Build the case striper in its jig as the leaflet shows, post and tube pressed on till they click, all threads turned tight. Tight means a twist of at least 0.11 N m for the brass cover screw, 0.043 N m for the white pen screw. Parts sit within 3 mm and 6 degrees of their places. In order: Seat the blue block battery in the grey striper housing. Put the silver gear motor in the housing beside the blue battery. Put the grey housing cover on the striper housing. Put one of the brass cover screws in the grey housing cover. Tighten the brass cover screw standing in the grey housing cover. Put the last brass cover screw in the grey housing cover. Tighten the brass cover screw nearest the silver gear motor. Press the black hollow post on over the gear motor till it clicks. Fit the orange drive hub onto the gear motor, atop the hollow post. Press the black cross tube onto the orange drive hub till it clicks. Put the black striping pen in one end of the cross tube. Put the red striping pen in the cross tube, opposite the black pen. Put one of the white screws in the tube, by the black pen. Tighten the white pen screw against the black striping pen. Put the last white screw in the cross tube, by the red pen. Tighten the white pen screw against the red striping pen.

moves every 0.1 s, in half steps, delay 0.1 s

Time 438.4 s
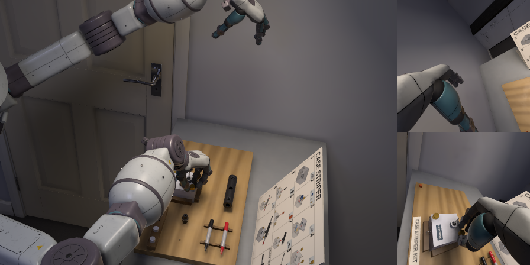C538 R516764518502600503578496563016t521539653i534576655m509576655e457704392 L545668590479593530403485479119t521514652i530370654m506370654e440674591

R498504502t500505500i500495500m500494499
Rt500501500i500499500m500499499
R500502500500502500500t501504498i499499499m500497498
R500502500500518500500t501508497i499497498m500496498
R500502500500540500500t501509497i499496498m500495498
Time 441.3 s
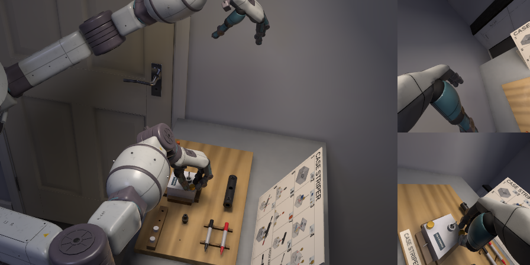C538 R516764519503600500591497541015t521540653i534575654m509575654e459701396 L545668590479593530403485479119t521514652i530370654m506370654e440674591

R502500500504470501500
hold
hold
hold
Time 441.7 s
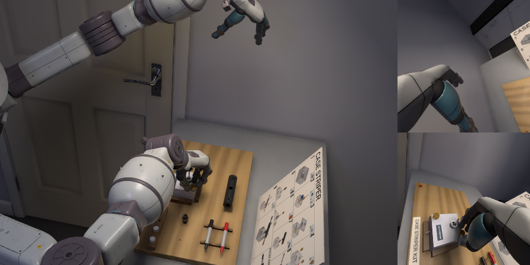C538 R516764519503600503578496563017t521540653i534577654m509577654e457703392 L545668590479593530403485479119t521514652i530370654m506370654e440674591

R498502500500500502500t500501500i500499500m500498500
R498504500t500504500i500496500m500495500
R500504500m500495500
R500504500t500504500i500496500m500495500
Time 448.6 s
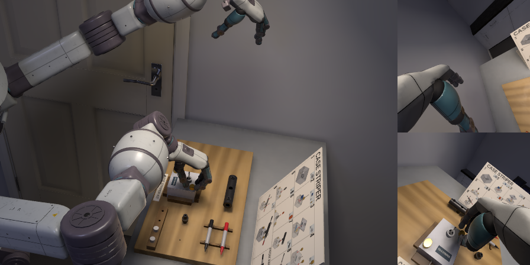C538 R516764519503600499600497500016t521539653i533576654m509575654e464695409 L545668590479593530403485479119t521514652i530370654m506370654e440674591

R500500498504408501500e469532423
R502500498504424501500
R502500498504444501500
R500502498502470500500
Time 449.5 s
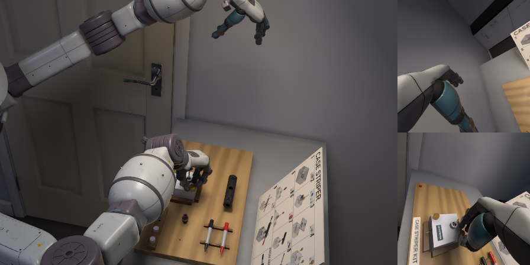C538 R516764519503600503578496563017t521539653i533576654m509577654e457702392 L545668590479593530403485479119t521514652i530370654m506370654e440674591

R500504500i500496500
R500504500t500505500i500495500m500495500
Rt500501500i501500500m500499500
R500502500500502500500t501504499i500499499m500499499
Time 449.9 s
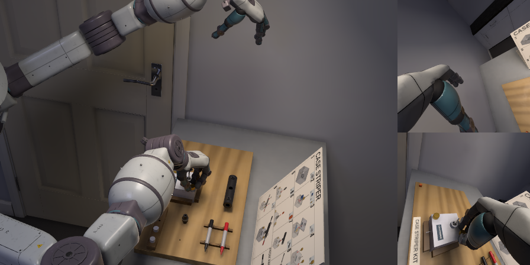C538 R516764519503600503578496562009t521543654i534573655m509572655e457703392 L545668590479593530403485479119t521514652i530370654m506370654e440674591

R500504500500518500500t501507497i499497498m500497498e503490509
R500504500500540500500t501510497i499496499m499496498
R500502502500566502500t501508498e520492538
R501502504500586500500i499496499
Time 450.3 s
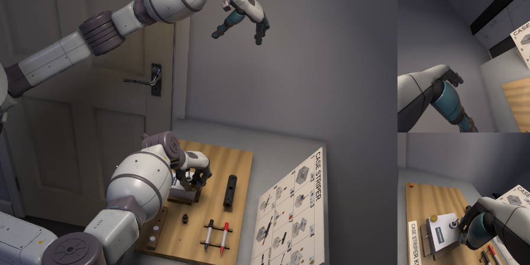C538 R516764518503600503588496547008t521544653i534573654m509572654e458701393 L545668590479593530403485479119t521514652i530370654m506370654e440674591

R501502504500596500500m500497499e536482582
R501502504498598500500e537470600
R502502502498598500500t502508498
R502502502496594499500e533484610
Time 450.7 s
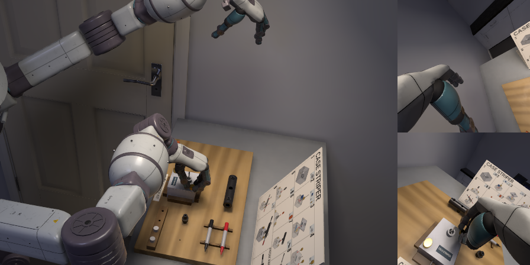C538 R516764519503600502598498482007t520544653i533572654m509571654e464698408 L545668590479593530403485479119t521514652i530370654m506370654e440674591

R502502502496578499500
R502502502496558501500e514482570
R502502500498532502500
R500502500498512500500
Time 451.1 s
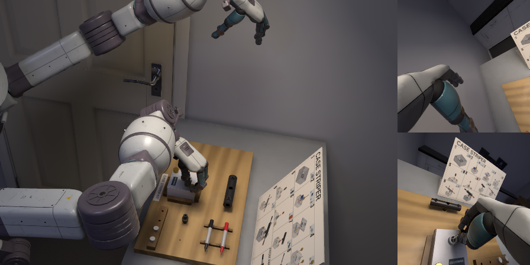C538 R516764519502600499578498437007t520544653i533572654m509571654e469696425 L545668590479593530403485479119t521514652i530370654m506370654e440674591

R500502498
hold
Rt502506498m500499499
R500502500500494500500t501502500i500499500m500499500
R500500500500488500500t500499500i500501500m500501500
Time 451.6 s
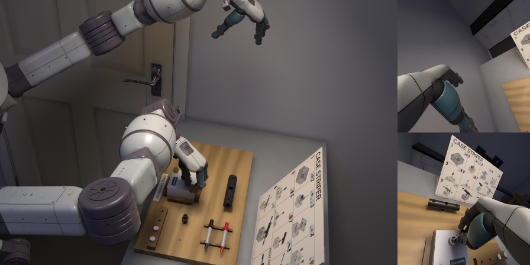C538 R516765519503600499577497436007t521544653i533572654m509571654e469695427 L545668590479593530403485479119t521514652i530370654m506370654e440674591

R500498498500474500500e491490472
R500496498500458500500t500499500i500501500m500501500
R500494498500436500500t500499500i500501500m500502500
R500498498500418502500t500498500i500503500m500504500e474508410
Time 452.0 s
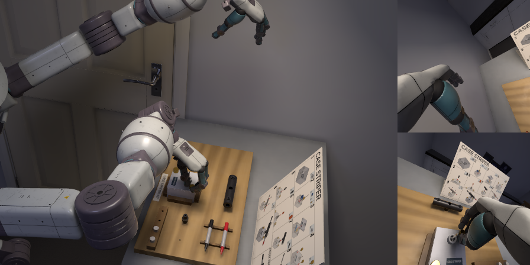C538 R516764519503600499587497450011t521542653i534574655m509572654e468694422 L545668590479593530403485479119t521514652i530370654m506370654e440674591

R501498496502408500500i500502500
R501498496502406500500t500498500e466526398
R501500496502404500500
R500498498502408500500e468528421
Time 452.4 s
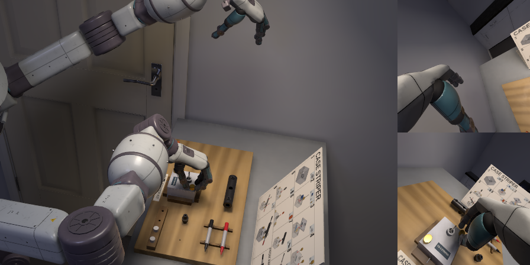C538 R516764519503600500600497508016t521540653i534576655m509576654e462697404 L545668590479593530403485479119t521514652i530370654m506370654e440674591

R500500498504424501500i500501500m500501501
R500498500504444501500t501500500
R502500500504468501500
hold
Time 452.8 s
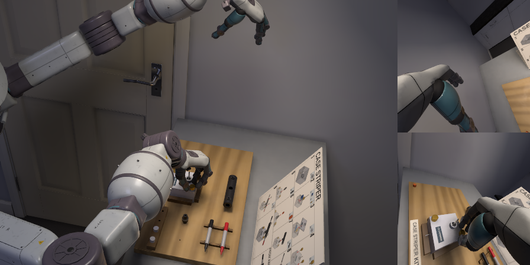C538 R516764519502600502581497558017t521539653i534577655m509577655e457702393 L545668590479593530403485479119t521514652i530370654m506370654e440674591

R500500500
hold
Rt500502500i500498500m500498500
R500502500t500505500i500495500m500494500
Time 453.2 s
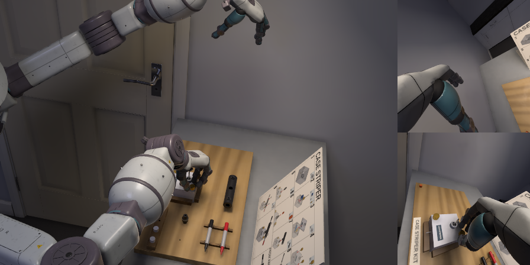C538 R516764519502600503578496563017t521539653i534577655m509577655e457703392 L545668590479593530403485479119t521514652i530370654m506370654e440674591

R500504500t500505500
R500506500t500505500i500495500m500494500
Rt500500499i500495500m500499500
Ri500497500
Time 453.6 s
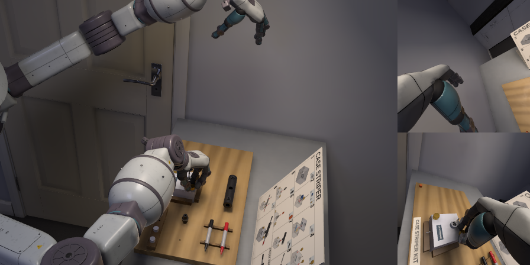C538 R516764519502600503578496562008t521543654i534572655m509572655e457703392 L545668590479593530403485479119t521514652i530370654m506370654e440674591

R500506500500502500500t500505498i499499499m500497498
R500504500500518500500t501510498i499498499m500495498e504488513
R500504500500540500500t501512498i499497499m500494498
R500504502498566500500i499496499e521492540
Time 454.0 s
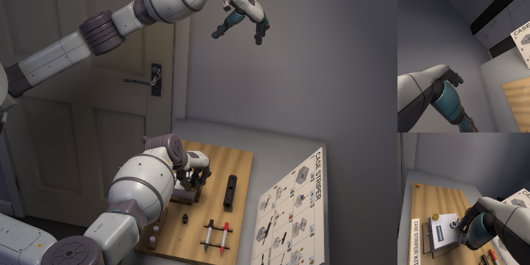C538 R516764519502600503583496556007t521543653i534571655m509571655e457703392 L545668590479593530403485479119t521514652i530370654m506370654e440674591

R500504502498586500500i499496498
R501506504498596500500i499495498e536480582
R501506504498598500500
R502504502498598500500e535474608
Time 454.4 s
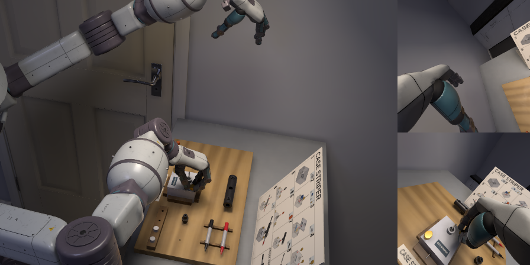C538 R516764519503600502600497500007t522544654i534571654m509572655e462700403 L545668590479593530403485479119t521514652i530370654m506370654e440674591

R502504502498596500500
R502504502496580499500
R502506502496558499500e515486572
R500504500498532500500
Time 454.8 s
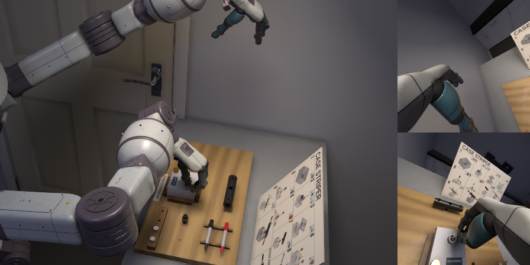C538 R516764519502600500582498443006t521544654i534571654m509572655e468697422 L545668590479593530403485479119t521514652i530370654m506370654e440674591

hold
hold
hold
R500502500500496500500t500505498i500498499m500497498
R500500500500488500500t500501500i500501500m500499500e494490487
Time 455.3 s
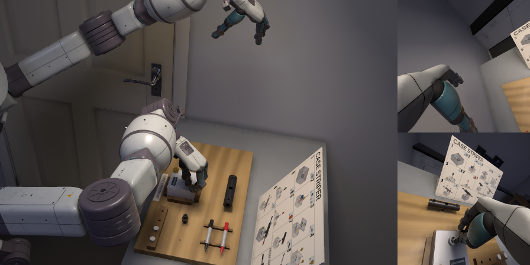C538 R516764519503600499577498436006t522544654i534571654m509572655e469695427 L545668590479593530403485479119t521514652i530370654m506370654e440674591

R500498498500472500500t500499500m500501500
R500496498500458500500t500499500
R500498498500436500500t500499500i500501500m500501500e480502429
R500498498500418500500i500501500m500502500
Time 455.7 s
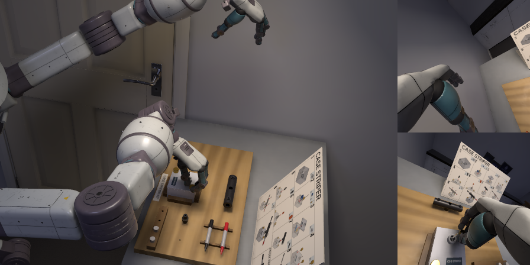C538 R516764519502600499587497450010t522542654i534573655m509573655e468694422 L545668590479593530403485479119t521514652i530370654m506370654e440674591

R501498496500408500500t500495500i500505500m500506500e469516403
R501500496502406500500m500506499
R500500498502406498500t500498499i500503500m500503499e466530408
R500500498504408499500m500500499
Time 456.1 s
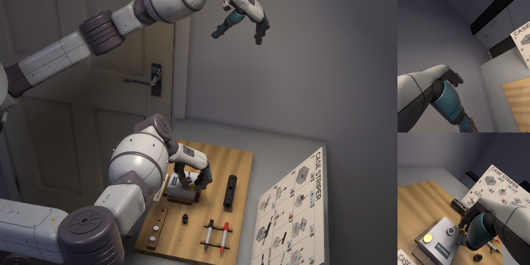C538 R516764519502600500600498509018t522539654i534576655m509578655e462697404 L545668590479593530403485479119t521514652i530370654m506370654e440674591

R502498498504424501500m500499500
R502500498504444501500m500499500e484518465
R502498500502470500500
hold
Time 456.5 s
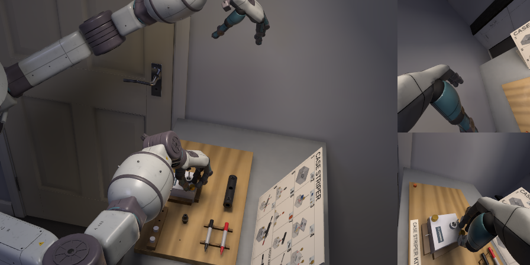C538 R516764519502600502581497559018t522539653i534577655m509578654e457702393 L545668590479593530403485479119t521514652i530370654m506370654e440674591

R500500500502498500500
hold
hold
Ri500498500m500499500
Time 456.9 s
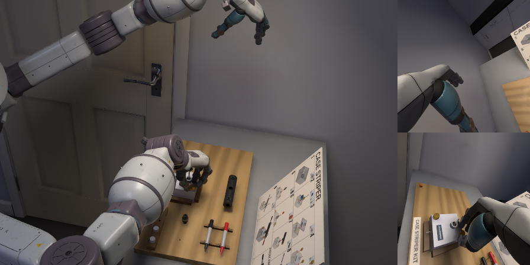C538 R516764519503600503578496563018t522539653i534577655m509577654e457702392 L545668590479593530403485479119t521514652i530370654m506370654e440674591

R498502500t499504500i500495500m500495500
R498504502i500495500
R500504500i500494500m500495500
Rt500503500i500494500m501500500
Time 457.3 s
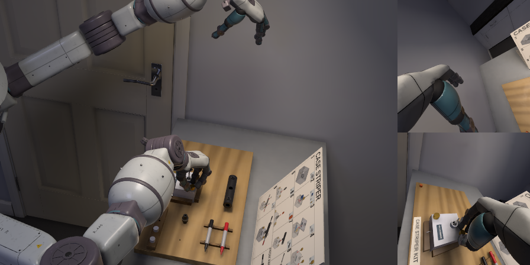C538 R516764519502600503578496563011t521542653i534573655m509574654e457703392 L545668590479593530403485479119t521514652i530370654m506370654e440674591

R500502500500504500500t500499500i499499500m500499500
R500502500500520500500t501503499i499499499m500498499
R500504500500540500500t501506498i499497498m499496498
R500504502500564502500t501509498i499496498m499495498
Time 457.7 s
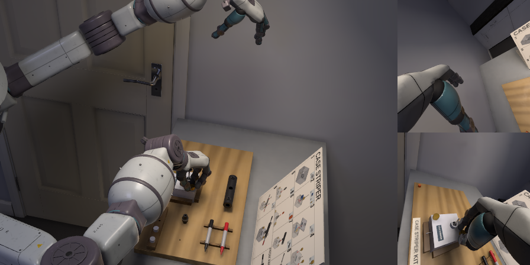C538 R516764519503600503581496559010t521542653i534571655m509573655e457702392 L545668590479593530403485479119t521514652i530370654m506370654e440674591

R500502502498584502500
R499500504498596500500t501507498i499496499
R501500504498598500500m500497499
R502502502498598500500e536478606
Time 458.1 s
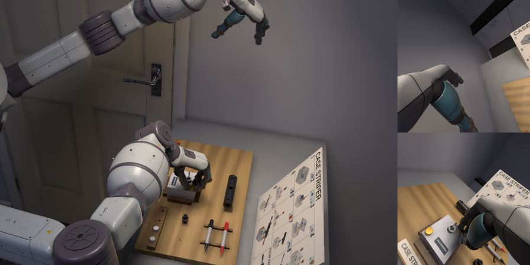C538 R516764519502600502600498508007t521544653i534571655m508572654e462700403 L545668590479593530403485479119t521514652i530370654m506370654e440674591

R500502502496594499500
R500500502496578499500
R500500502496558501500e514482570
R500500500498532502500
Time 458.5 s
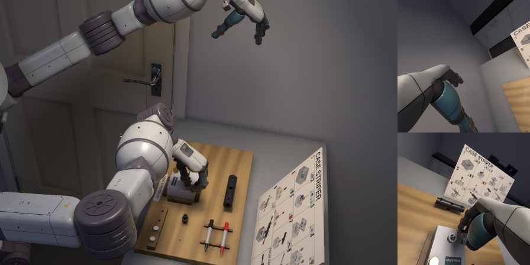C538 R516765519503600500585498447007t521544652i534571655m509572654e468698422 L545668590479593530403485479119t521514652i530370654m506370654e440674591

hold
R500502498498502500500t501504499i499497499m500498499
hold
hold
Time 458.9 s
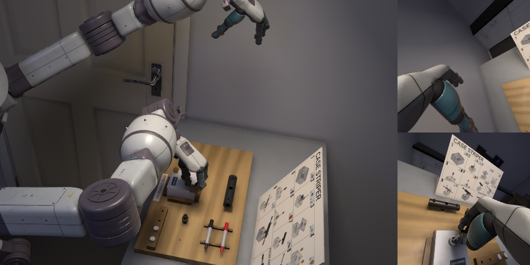C538 R516765519502600499577498436007t521543653i534571655m509572654e469696427 L545668590479593530403485479119t521514652i530370654m506370654e440674591

R500500500500494500500
R500500500500486500500t500501500i500499500m500499500
R500498498500474500500t500499500i500501500m500501500e491490472
R500494498500458500500
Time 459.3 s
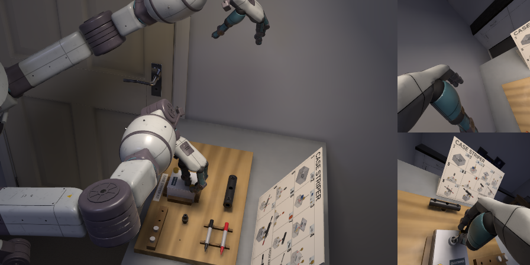C538 R516765519503600499579497439008t521543653i534571655m509572654e469696426 L545668590479593530403485479119t521514652i530370654m506370654e440674591

R498494498500436500500t500499500i500501500m500502500
R498496498500418500500i500501500e474512408
R501498496502408500500t500498500i500503500m500503500e467514401
R501500496502406500500
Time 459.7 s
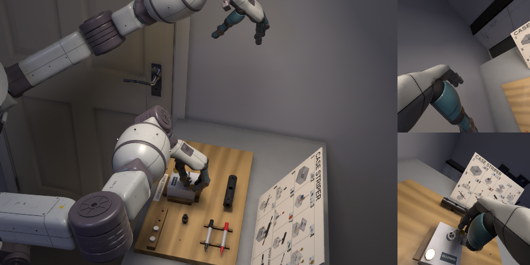C538 R516764519503600499597497476011t521541653i534573655m509573654e465695414 L545668590479593530403485479119t521514652i530370654m506370654e440674591

R500500498502406500500t500499500i500504500m500502500e466534406
R500500498504408501500t500499500m500501500e468530421
R502498498504424501500m500501500
R502498498504444499500
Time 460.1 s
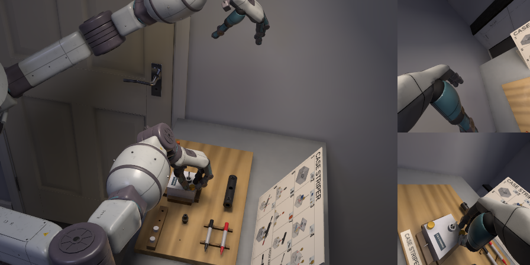C538 R516764519502600500591498540016t521540653i534577655m509576654e459700397 L545668590479593530403485479119t521514652i530370654m506370654e440674591

R500500500504470501500
R500498500502488500500
hold
hold
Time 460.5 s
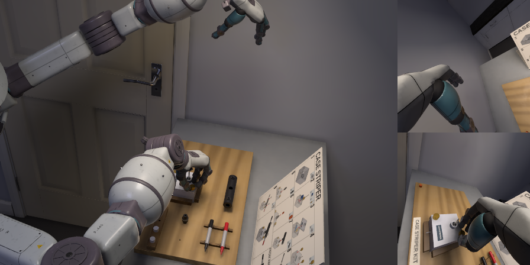C538 R516764519503600503578496563017t521539653i534577655m509577654e457703392 L545668590479593530403485479119t521514652i530370654m506370654e440674591

R500502500t500501501i500497500m500499501
R500504500t500504501i500494500m500496501
R500506500t500505500i500494500m500495500
Rt500506500i500494500m500494500
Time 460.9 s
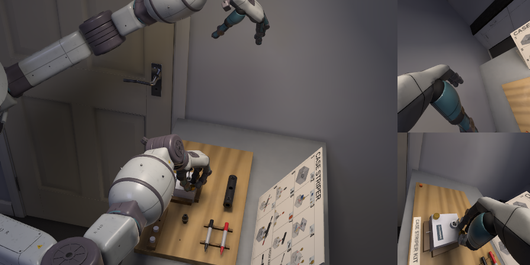C538 R516764519502600503578496563012t521541654i534573655m509574655e457703392 L545668590479593530403485479119t521514652i530370654m506370654e440674591

Rt500501500i500494500m500494500
R500502500500504500500t500503499i499498499m500499499
R500504500500520500500t501507497i499497498m500498497
R500504500500540500500t501512496i499497498m500496497
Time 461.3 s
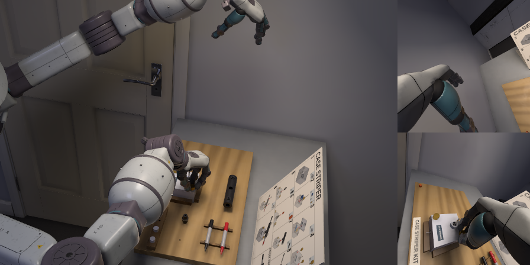C538 R516764519502600503579496561008t521542654i534570655m509572655e457703392 L545668590479593530403485479119t521514652i530370654m506370654e440674591

R500502502500564500500i499496498
R502502502500584500500t502509497
R501502504500596500500
R501502504498598500500t502509498e537476596
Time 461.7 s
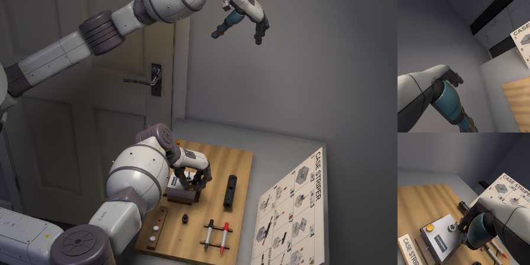C538 R516765519503600502599497517007t521544653i534570654m509572654e460702399 L545668590479593530403485479119t521514652i530370654m506370654e440674591

R502500502498598500500
R502500502496594501500e532480605
R500502502496578501500
R500500502496558501500e513478572
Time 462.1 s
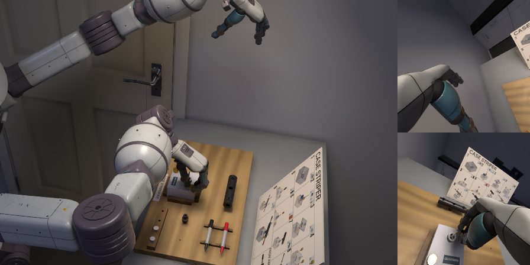C538 R516765519502600500588498452007t521543653i534570654m509572654e467698418 L545668590479593530403485479119t521514652i530370654m506370654e440674591

R500500500498532500500
R500500500
hold
hold
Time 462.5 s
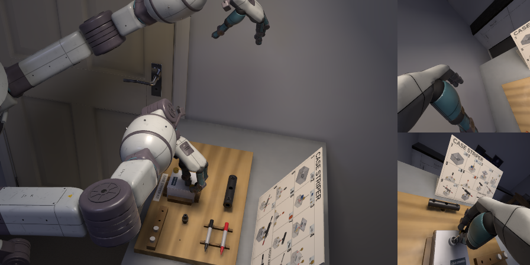C538 R516765519503600499576497436007t521544653i534570654m509572655e469696427 L545668590479593530403485479119t521514652i530370654m506370654e440674591

R500500500500494500500t501507498i499497499m500496498
R500500500500486500500t500502500i500499500m500499500
R500498498500472500500t500499500i500501500m500501500e491492472
R500496498500458500500
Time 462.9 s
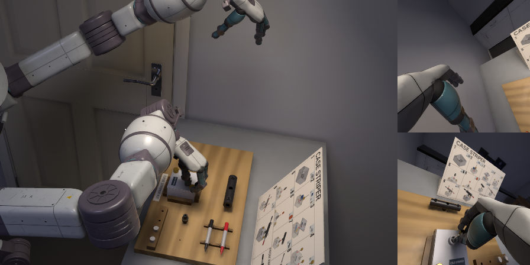C538 R516764519503600499581497441008t521543654i534571655m509572655e469696426 L545668590479593530403485479119t521514652i530370654m506370654e440674591

R500496498500436500500t500499500i500501500m500501500
R500496498500418500500i500501500m500502500e473506412
R501498496500408500500t500497500i500503500m500504500
R499498496502406500500t500496500i500503500m500504500e465522402
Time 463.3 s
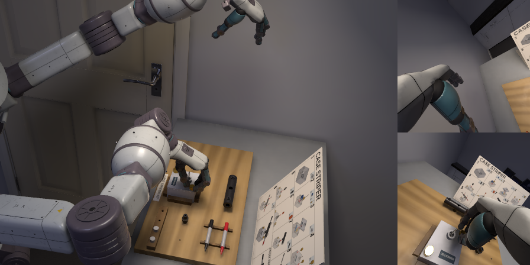C538 R516764519503600499599497484012t522541654i534573655m509574655e465696414 L545668590479593530403485479119t521514652i530370654m506370654e440674591

R499500496504406501500
R500500498504408501500t500499500i500502500e468530421
R502500498504424499500
R502498500504444499500t500501500
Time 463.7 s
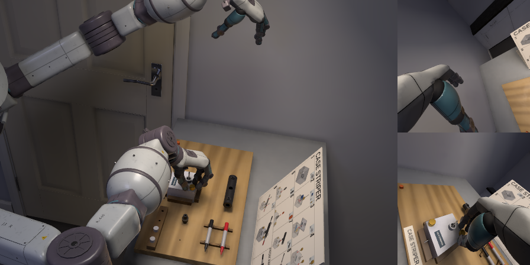C538 R516764519503600501588497547018t521538654i534576655m509578655e459701396 L545668590479593530403485479119t521514652i530370654m506370654e440674591

R500498500502470500500m500499500
R502498500502488500500
hold
hold
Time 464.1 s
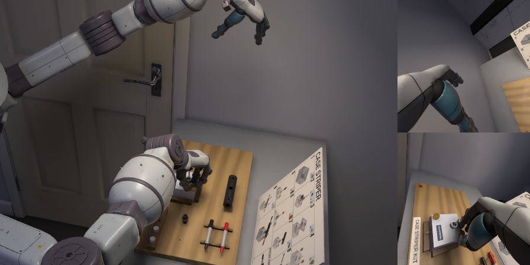C538 R516764519503600503578496563017t521539654i534576655m509577655e457703392 L545668590479593530403485479119t521514652i530370654m506370654e440674591

R500502500t500503500i499498500m500498500
R500506500t500506500i499495500m500495500
R500506500t500506500m500494500
Rt500501500i500495500m500494500
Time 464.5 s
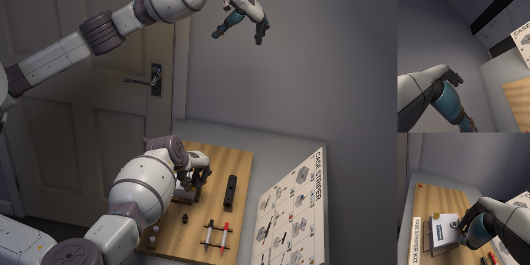C538 R516764519503600503578496563011t521542654i533573655m509573655e457704392 L545668590479593530403485479119t521514652i530370654m506370654e440674591

R500502500t500503499i500499500m500499499
R500504500500504500500t500507498i500498499m500498498
R500504500500520500500t501511497i499497499m500497498
R500502500500540500500t501512496i499496498m500496498
R500500502500564500500t501511497
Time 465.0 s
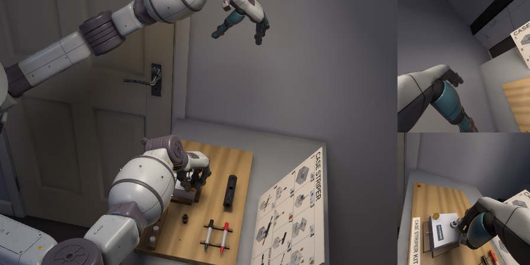C538 R516765519503600503581496559008t521543654i534572655m509572654e457704392 L545668590479593530403485479119t521514652i530370654m506370654e440674591

R499500504498584500500i499495498m499495498
R501500504498596500500
R501500504498598500500e537472598
R501500504498598500500
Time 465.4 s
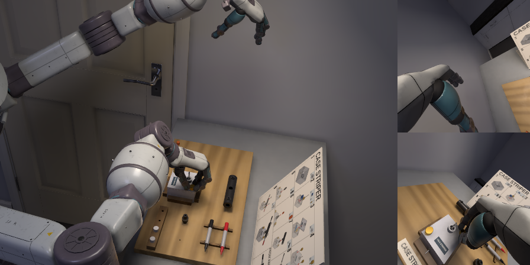C538 R516765519503600502600497509007t521544653i534572654m509572654e462701403 L545668590479593530403485479119t521514652i530370654m506370654e440674591

R502500502498594500500e533484610
R502500502496580499500
R500500502496558499500e514480570
R500500500498532500500
